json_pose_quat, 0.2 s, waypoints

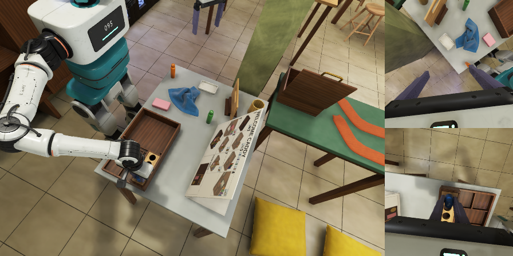R 481 -388 80, -1 0 -100, -100 -1 1, 27. L 440 340 338, 0 0 -100, -50 -87 0, 128. Base. Camera 712 -567 935, -13 50 -86, 91 41 10
{"right": {"position": [0.481, -0.388, 0.080], "rotation": [0.001, 0.709, -0.705, -0.003], "gripper": 0.027}, "left": {"position": [0.440, 0.340, 0.338], "rotation": [0.000, 0.966, -0.259, -0.001], "gripper": 0.128}, "base": [0.000, 0.000, 0.000]}

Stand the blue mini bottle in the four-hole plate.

{"right": {"position": [0.481, -0.388, 0.077], "gripper": 0.060}}
